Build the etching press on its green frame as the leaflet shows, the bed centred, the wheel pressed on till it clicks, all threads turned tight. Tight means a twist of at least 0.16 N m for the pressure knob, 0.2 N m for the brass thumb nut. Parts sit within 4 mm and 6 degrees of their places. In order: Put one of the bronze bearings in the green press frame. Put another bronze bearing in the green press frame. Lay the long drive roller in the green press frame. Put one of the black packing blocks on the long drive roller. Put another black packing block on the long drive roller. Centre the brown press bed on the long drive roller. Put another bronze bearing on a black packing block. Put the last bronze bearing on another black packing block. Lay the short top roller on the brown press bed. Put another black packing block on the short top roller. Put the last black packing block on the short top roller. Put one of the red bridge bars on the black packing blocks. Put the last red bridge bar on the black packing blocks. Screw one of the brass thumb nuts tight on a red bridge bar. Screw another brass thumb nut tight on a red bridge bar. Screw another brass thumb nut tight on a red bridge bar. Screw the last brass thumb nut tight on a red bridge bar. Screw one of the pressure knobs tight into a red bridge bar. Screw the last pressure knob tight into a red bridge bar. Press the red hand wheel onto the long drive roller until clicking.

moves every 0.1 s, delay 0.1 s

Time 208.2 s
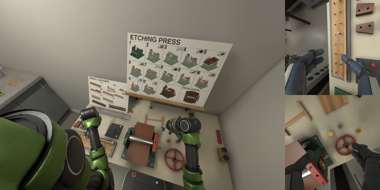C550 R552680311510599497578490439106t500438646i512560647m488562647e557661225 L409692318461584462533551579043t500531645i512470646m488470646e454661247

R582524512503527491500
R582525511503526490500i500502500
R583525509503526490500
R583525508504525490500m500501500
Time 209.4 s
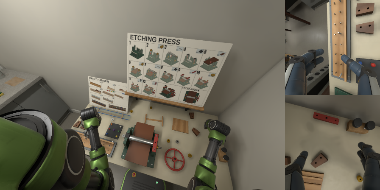C550 R633705321533594490500489401126t500427645i512572646m488572646e566660238 L409692318461584462533551579043t500531645i512470646m488470646e454661247

R572526504507520490500
R556524503506516492500
R538521502504511494500
R520513501
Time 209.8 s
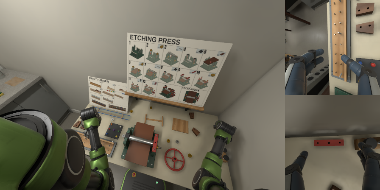C550 R657713322539591487476497403126t500427645i512572646m488572646e575657246 L409692317461584462533551579043t500531645i512470646m488470646e453661247

R508507501
hold
hold
hold
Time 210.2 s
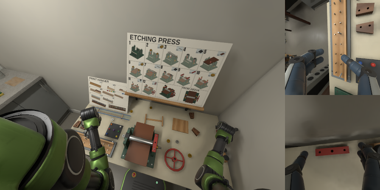C550 R662717323541590487471499404126t500427645i512572646m488572646e577656249 L409692317461584462533551579043t500531645i512470646m488470646e453661247

hold
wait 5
R499508500
R498518501
R498523501
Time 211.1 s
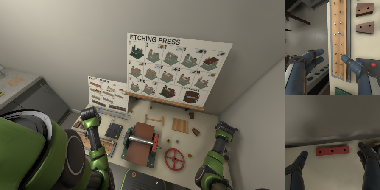C550 R662718323542590487471500404126t500427645i512572646m488572646e577656249 L409692317461584462533551579043t500531645i512470646m488470646e453661247

R499522501
R499514500
hold
R499502499
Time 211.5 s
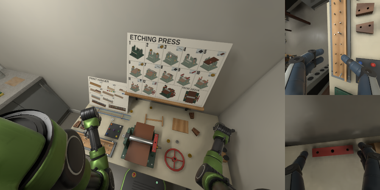C550 R662725323541590487471499404126t500427645i512572646m488572646e578655250 L409692317461584462533551579043t500531645i512470646m488470646e453661247

hold
hold
hold
R500499499501500499500t500509500i500491500m500491500
Rt500513500i500488500m500487500
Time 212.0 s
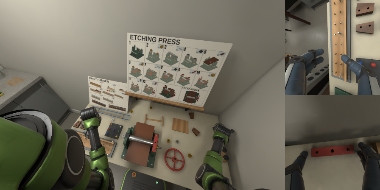C550 R662725323542590487471500404126t500427645i512572646m488572646e578655250 L409692317461584462533551579043t500531645i512470646m488470646e453661247

Rt500508500i500495500m500495500
R500499499500500500500t500504501i500498501m500497501
Rt500508502i500495501m500493502
Rt500514503i500490502m500489502
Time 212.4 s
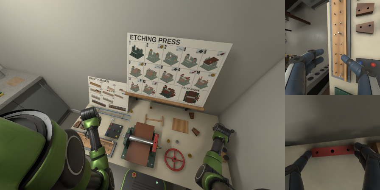C550 R662725323542590488471501404109t500437646i512563647m488564647e578656250 L409692317461584462533551579043t500531645i512470646m488470646e453661247

hold
R498500499t500514501i500493500m500487501
R494499500t500510501i500497500m500488502
R487498502t500505500i500502499m500493501
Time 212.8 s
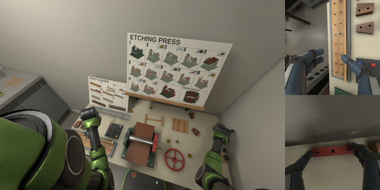C550 R662725324542590488471501404099t500442646i512554648m488563647e578656250 L409692317461584462533551579043t500531645i512470646m488470646e454661247

R479499505t500506500i500499499m500490500
R473499507t500506500i500498499m500491500
R473501506t500506500m500493500
R478502504t500504500
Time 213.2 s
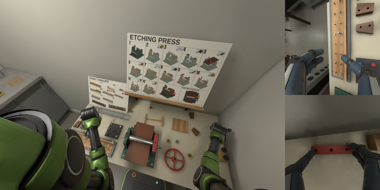C550 R655725325542590488471501404093t500445646i512552647m488559647e575657249 L409692318461584462533551579043t500531645i512470646m488470646e453661247

R486502502t500502500i500502500m500494501
Rt500501500i500503500m500495501
Rt500501500i500503500m500497500
Rt500501500i500503499
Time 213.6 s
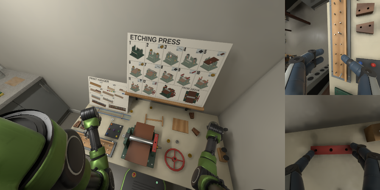C550 R651725326542590488471501404095t500444646i512553647m488558647e573657248 L409692318461584462533551579043t500531645i512470646m488470646e454661247

hold
Rt500500501m500498500
Rt500500501m500499500
Rt500500499i500499501m500499500
R500496499t500498499i500501500m500501500
R500486499499498501500t500497499i500502500m500503500
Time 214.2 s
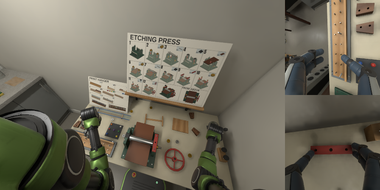C550 R651725326542590488471501404097t500444645i512556647m488559646e573657248 L409692318461584462533551579043t500531645i512470646m488470646e454661247

R500479500497494502500t500496500i500504500m500505500
R500478500495488504500t500491500i500508500m500508500
R500483500492479506500t500486500i500514500m500512500
R499489500490470508500m500508500
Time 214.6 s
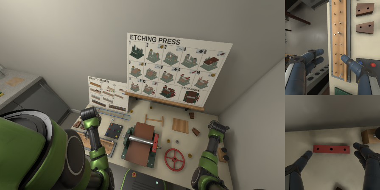C550 R651719326541590488479497402111t500436645i512562647m488566646e573657247 L409692317461584462533551579043t500531645i512470646m488470646e453661247

R499494501489463510500
R499497502488458510500i500502500
R500499503488456511500
R499501502489455510500
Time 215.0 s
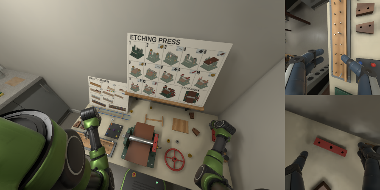C550 R651718327536593491520483403126t500427645i512572647m488572646e577656249 L409692318461584462533551579043t500531645i512470646m488470646e453661247

R499500502490455510500
R499500502491455509500
R500500502491455509500
R500501501491455508500
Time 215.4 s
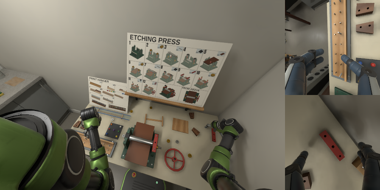C550 R650718328529596497566478428126t500427645i512572647m488572646e585652254 L409692317461584462533551579043t500531645i512470646m488470646e453661247

R499501501492454507500
R500501501492454506500
R500500501493454505500
R500500501493454504500
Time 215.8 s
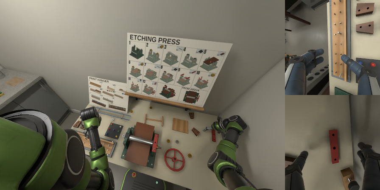C550 R650719328522598501594479473126t500427645i512572647m488572646e593646262 L409692317461584462533551579043t500531645i512470646m488470646e453661247

R499500501494454503500
R499499501494453502500
R499499501494453502500
R499498500494453501500
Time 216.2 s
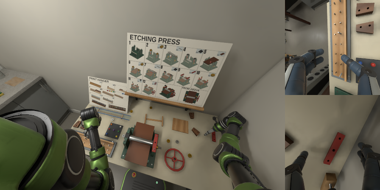C550 R650720329518598505595482526126t500427645i512572647m488572646e599639270 L409692317461584462533551579043t500531645i512470646m488470646e453661247

R499497500494454501500
R499496499494454500500
R499496500494454500500
R498495499493453500500
